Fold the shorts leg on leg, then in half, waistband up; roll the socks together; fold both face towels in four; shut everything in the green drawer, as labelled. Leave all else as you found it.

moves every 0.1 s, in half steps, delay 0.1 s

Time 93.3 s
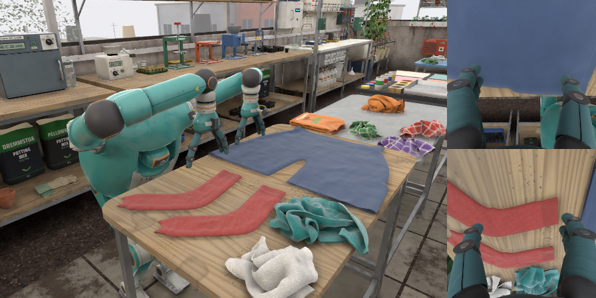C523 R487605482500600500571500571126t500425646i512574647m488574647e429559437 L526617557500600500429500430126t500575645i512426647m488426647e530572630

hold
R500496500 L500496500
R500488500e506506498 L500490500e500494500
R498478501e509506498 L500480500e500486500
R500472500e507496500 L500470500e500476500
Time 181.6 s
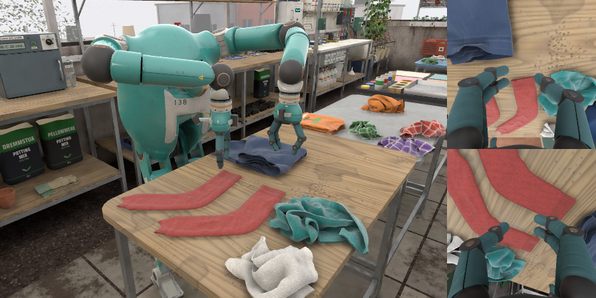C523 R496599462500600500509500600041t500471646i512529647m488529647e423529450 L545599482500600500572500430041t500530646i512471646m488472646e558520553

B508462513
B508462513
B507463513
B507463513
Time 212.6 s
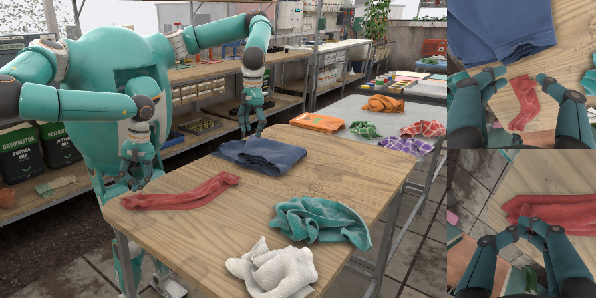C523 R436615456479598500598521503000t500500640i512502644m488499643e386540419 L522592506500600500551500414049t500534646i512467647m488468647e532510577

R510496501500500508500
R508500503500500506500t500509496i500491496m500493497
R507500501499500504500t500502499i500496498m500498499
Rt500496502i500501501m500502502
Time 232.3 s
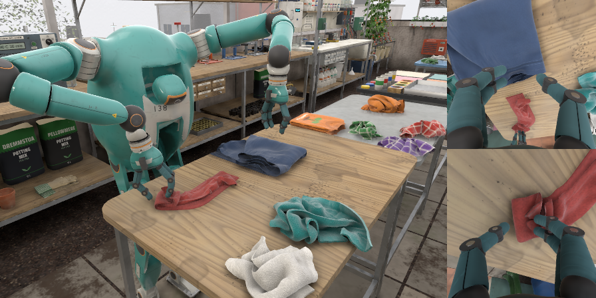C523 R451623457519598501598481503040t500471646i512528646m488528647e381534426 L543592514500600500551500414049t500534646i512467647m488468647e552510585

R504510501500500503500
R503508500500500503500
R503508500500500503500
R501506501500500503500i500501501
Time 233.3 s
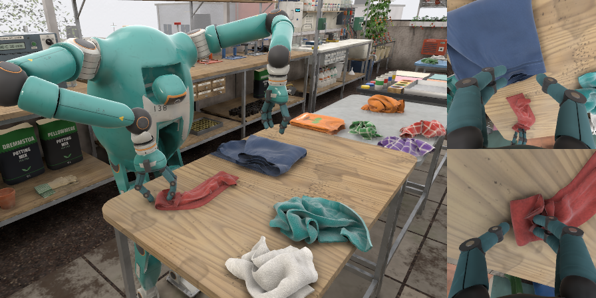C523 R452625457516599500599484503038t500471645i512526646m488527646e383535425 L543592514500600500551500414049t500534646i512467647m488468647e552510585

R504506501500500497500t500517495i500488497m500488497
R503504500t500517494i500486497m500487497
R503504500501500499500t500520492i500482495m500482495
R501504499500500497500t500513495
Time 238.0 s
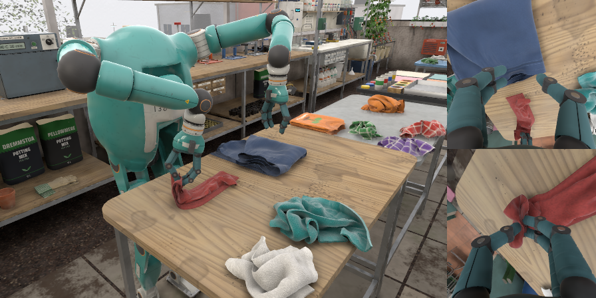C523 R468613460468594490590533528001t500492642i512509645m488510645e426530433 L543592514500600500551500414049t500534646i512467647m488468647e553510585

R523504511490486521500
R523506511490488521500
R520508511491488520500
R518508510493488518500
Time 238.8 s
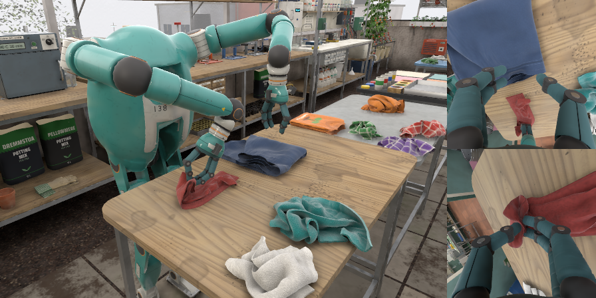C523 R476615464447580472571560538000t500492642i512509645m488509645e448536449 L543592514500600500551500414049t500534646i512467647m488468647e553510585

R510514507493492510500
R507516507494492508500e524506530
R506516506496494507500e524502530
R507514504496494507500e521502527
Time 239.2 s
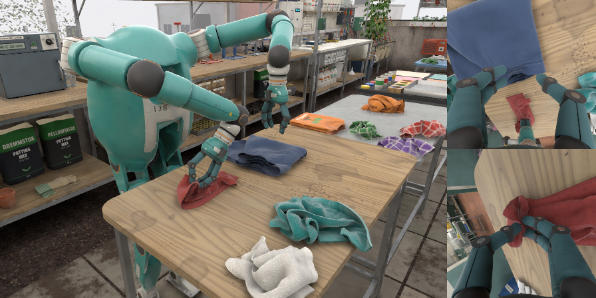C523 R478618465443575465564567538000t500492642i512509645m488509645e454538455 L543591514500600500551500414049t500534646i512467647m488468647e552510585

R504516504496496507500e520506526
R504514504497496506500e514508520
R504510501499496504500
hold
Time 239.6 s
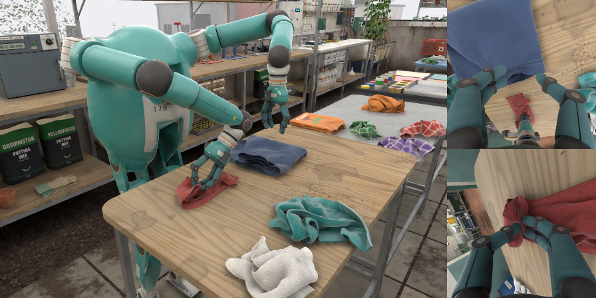C523 R479621466441571462559570539000t500492642i512509645m488509645e457540460 L543592514500600500551500414049t500534646i512467647m488468647e552510585

R500502500499498501500
hold
R500500500500500500500
R500500500
R501500501501500499500
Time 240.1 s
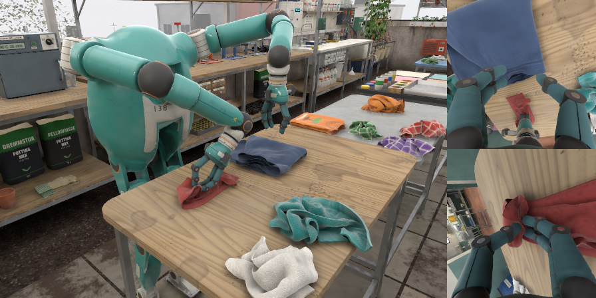C523 R479622466441571461559571539000t500492642i512509645m488509645e457540460 L543592514500600500551500414049t500534646i512467647m488468647e552510585

R504500504504498496500
R504500504506498492500
R504500504507498490500
R506500506507496490500t500516492i500486494m500486494
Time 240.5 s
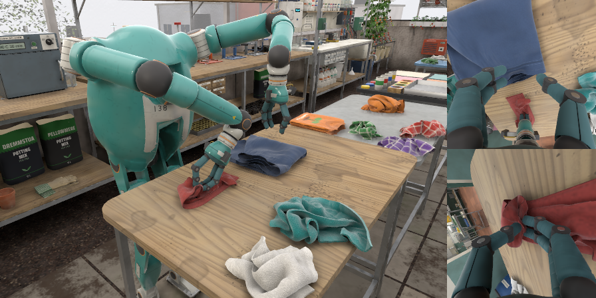C523 R480622467445575463562566543000t500492642i512509645m488509645e456539458 L543592514500600500551500414049t500534646i512467647m488468647e552510585

R506498506507496493500
R504498504509498492500t500514494i500488495m500488495
R504500504509496489500t500512495i500489496m500490496
R504500504509496489500t500511495i500490496
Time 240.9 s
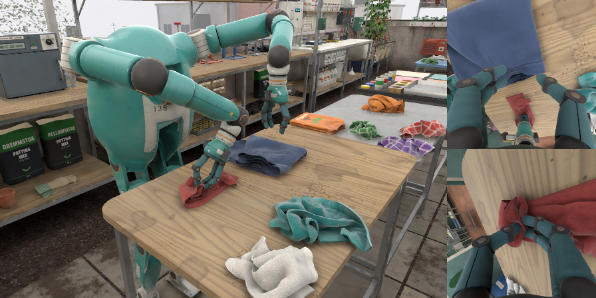C523 R481622468452581466565559548000t500492643i512509645m488509645e453537455 L543592514500600500551500414049t500534646i512467647m488468647e552510585

R504500504507496490500t500505498i500495498m500495498
R504500504509496489500t500496501i500502500m500501500
R506498506511496489500t500493502i500505501m500504501
R504498504511496489500t500492502i500507501m500506501
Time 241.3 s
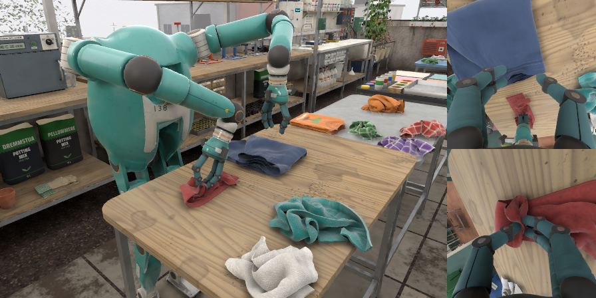C523 R482622469460587471568550554005t500489644i512511646m488511646e450535451 L543592514500600500551500414049t500534646i512467647m488468647e552510585

R504500504510496487500t500493502
R504500504511496486500m500504501
R503500506511496486500t500498500e479488479
R501500504511494486500t500498500i500502500m500503500
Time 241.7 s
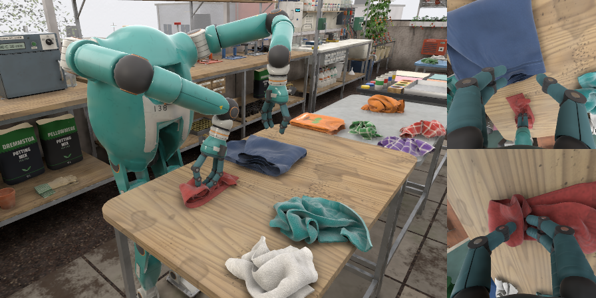C523 R483622470470593477571538560017t500482646i512516647m488516647e446533447 L543592514500600500551500414049t500534646i512467647m488468647e552510585

R503498503511494486500m500502500
R503498503513496485500t500498500i500503500m500503500
R501500501513496485500
R500500500513494485500t500497500i500503500m500503500
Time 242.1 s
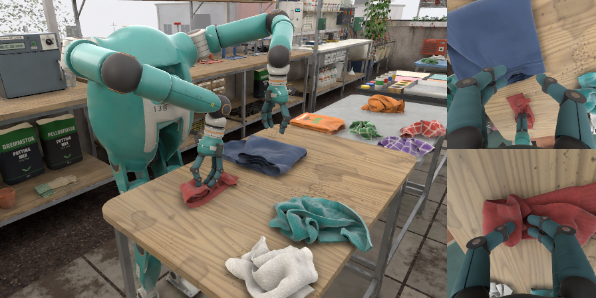C523 R484621471482597485572524565022t500480646i512519647m488519647e440533441 L543592514500600500551500414049t500534646i512467647m488468647e552510585

R500500500513494485500t500498500
R501490501511494486500t500494500i500506500m500506500
R501470501510496490500i500505500
R500458500509496492500t500494500i500506500m500506500
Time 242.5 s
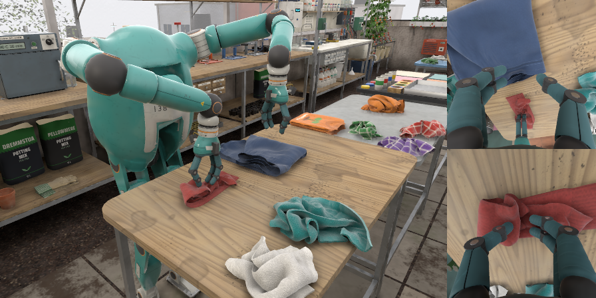C523 R484618471492599493571511569031t500475646i512523647m488523647e433531437 L543592514500600500551500414049t500534646i512467647m488468647e553510585

R499458499510496490500t500496500i500505500m500505500
R497470497510496490500t500496500i500504500m500504500
R494486494513498490500
R492498491514498489500t500498500i500502500m500502500
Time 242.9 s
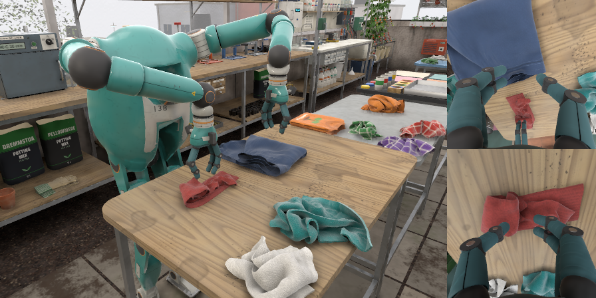C523 R484612471500600501570499572041t500470646i512528647m488528647e425528433 L543592514500600500551500414049t500534646i512467647m488468647e552510585

R489500489511498489500
R487498484511496489500t500499500i500502500m500502500
R486500483513496490500t500499500e453500484
R485502482511498492500t500498500
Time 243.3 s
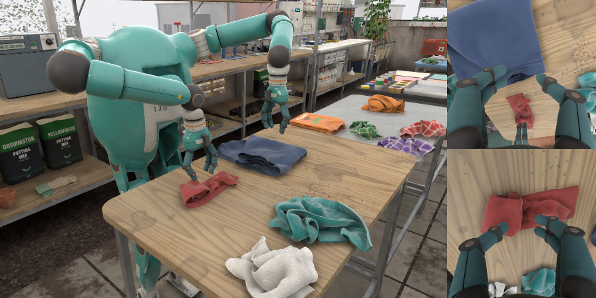C523 R481612468508599510567487573044t500469646i512530647m488530647e415529429 L543592514500600500551500414049t500534646i512467647m488468647e552510585

R483502480510498490500
R480502480510498490500i500501500m500501500
R482500479509498492500
R482500479509498492500t500499500i500502500m500501500
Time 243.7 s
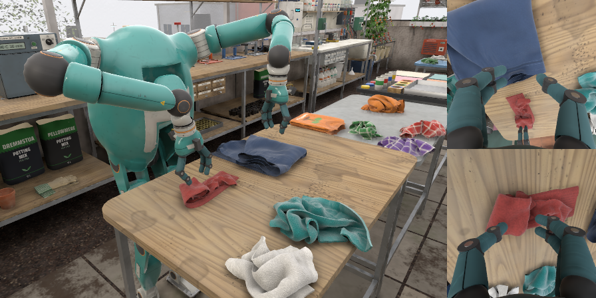C523 R478612464515597517565477572046t500468646i512531647m488531647e405530426 L543592514500600500551500414049t500534646i512467647m488468647e552510585

R482500479510498493500i500501500m500501500
R480500477510498493500t500499500i500501500m500502500
R480500474509498492500i500501500m500501500
R483500480
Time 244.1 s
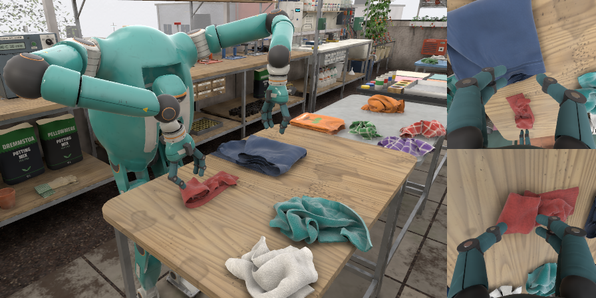C523 R474612459521595524562468571048t500467646i512532647m488532647e395531425 L543592514500600500551500414049t500534646i512467647m488468647e552510585

R492502491503500497500
hold
hold
hold
R500502500499500501500
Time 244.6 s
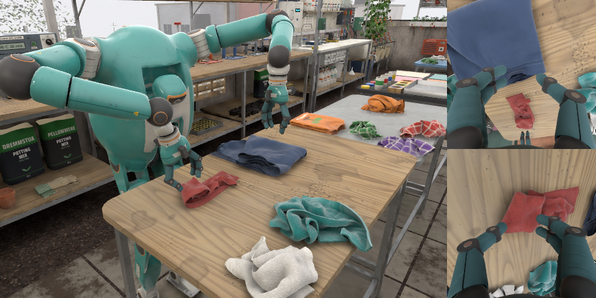C523 R473612458522594525562466571048t500467646i512532647m488532647e393531425 L543592514500600500551500414049t500534646i512467647m488468647e552510585

R500506500
R501508501497500503500
R501512501496500504500
R501514501496500504500
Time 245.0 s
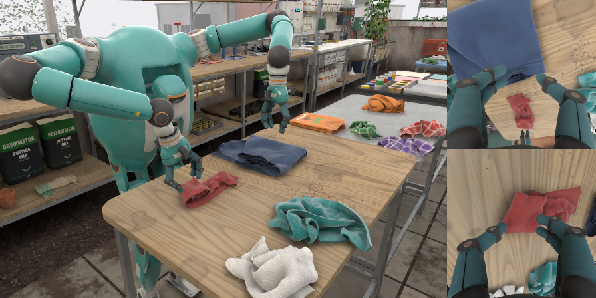C523 R473613458520595524562469572048t500467646i512532647m488532647e394532425 L543592514500600500551500414049t500534646i512467647m488468647e552510585

R500516500496500504500t500499500m500501500
R501518501494500506500
R501522501493500504500
R501522501493500504500e523502503
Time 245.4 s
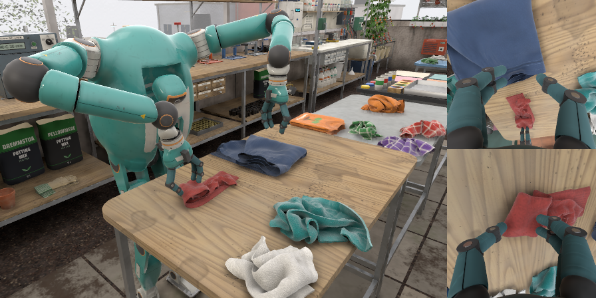C523 R473617458517597520563474573049t500466646i512532647m488533647e398533425 L543592514500600500551500414049t500534646i512467647m488468647e552510585

R501522501493500507500i500501500
R503518503494500506500
R500518503494500506500
R500516500
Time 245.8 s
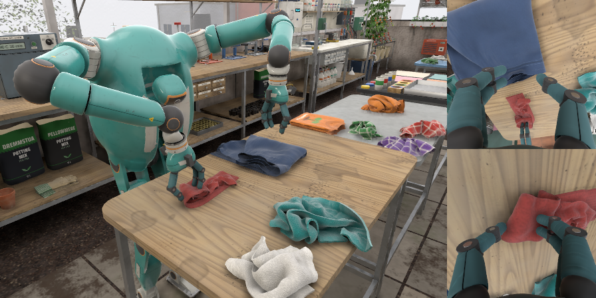C523 R473622459513598515564480574050t500466646i512533647m488533647e403534426 L543592514500600500551500414049t500534646i512467647m488468647e552510585

R501512501496500501500
R500510500497502503500
R500508500497500503500
R500508500m500501500
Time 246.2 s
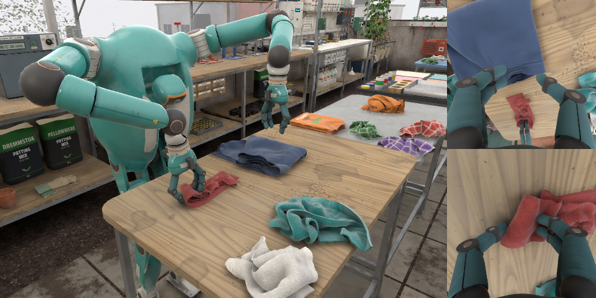C523 R473624459511599513565483574050t500466646i512533647m488533647e404535426 L543592514500600500551500414049t500534646i512467647m488468647e552510585

R499506501499500501500
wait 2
Ri500501500
Rt500501500i500499500m500498500
R501504501500500500500t500504499i500497500
R503506503501500499500t500503500i500498500
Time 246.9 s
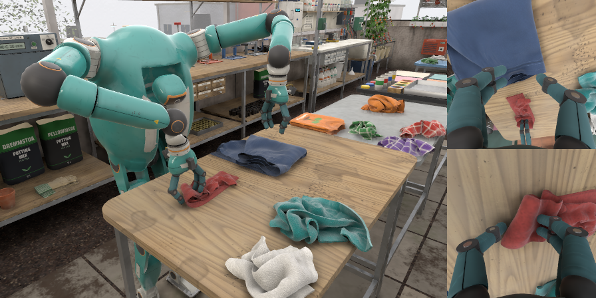C523 R473624459511599512565483574049t500466646i512533646m488533646e404535426 L543592514500600500551500414049t500534646i512467647m488468647e552510585

R501506504503500500500t500505499i500497500m500497500
R500504503503500500500t500514496i500490498m500490498
R503504503t500523493i500483496m500483496
R503504503501500499500t500524491i500480495m500480495
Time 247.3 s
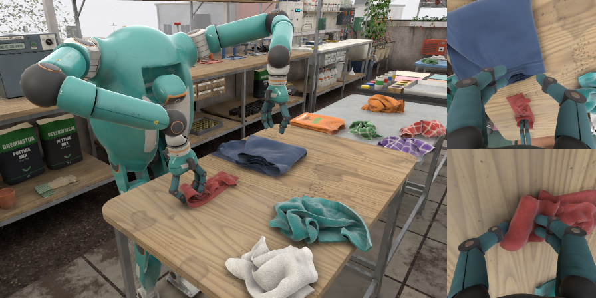C523 R474624460513598515565481574034t500476643i512527645m488527645e404536426 L543592514500600500551500414049t500534646i512467647m488468647e552510585

R500504503t500517494i500484496m500483496
R500504503501500499500t500506499i500490499m500491499
R503502503501500499500t500501502i500495500m500496501
R503502503503500497500t500499503i500497501m500498501
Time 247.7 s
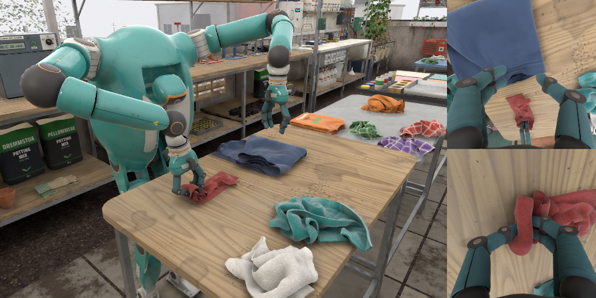C523 R475624460514598516564479573009t500490640i512516644m488515643e404536426 L543592514500600500551500414049t500534646i512467647m488468647e552510585

R503504503504500499500t500498502i500499501m500500501
R501504504504500499500m500500501
R503504506504500496500t500499501
R503504506504500496500t500501501
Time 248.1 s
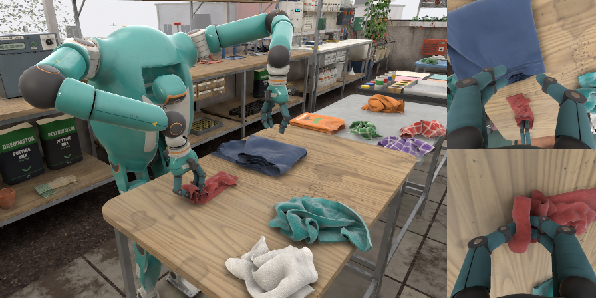C523 R475624461516597518564476573012t500486643i512515645m488514644e403537426 L543592514500600500551500414049t500534646i512467647m488468647e552510585

R503504503504500496500t500506498i500495499m500496499
R503504503506500497500t500513495i500490497m500491498
R503504503507500496500t500519491i500485495m500486495
R504504504507500493500i500485494m500486495
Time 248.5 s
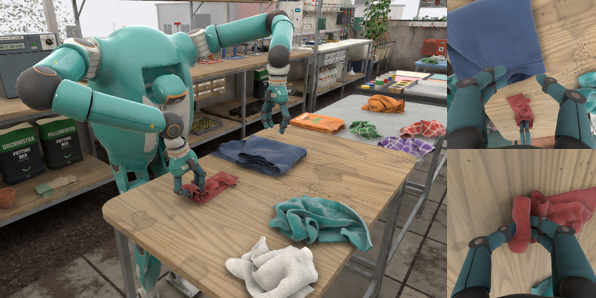C523 R476624462519596522563471572008t500488643i512514645m488513644e401538426 L543592514500600500551500414049t500534646i512467647m488468647e552510585

R501504504509500492500t500518491i500485494m500486495
R501504504510500493500t500518491i500485494
R503504503510500493500m500485494
R503506503507500493500i500484494
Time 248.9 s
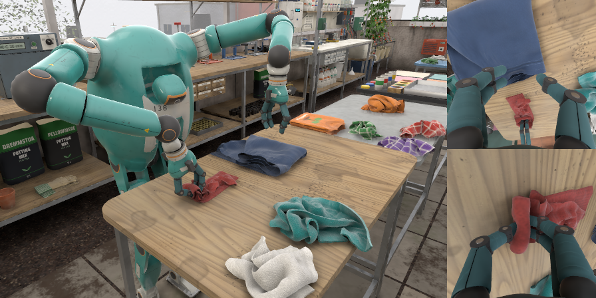C523 R476624462524593527562464570006t500490643i512513645m488512645e398540426 L543592514500600500551500414049t500534646i512467647m488468647e552510585

Rt500518491
hold
hold
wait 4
R500502503497500503500
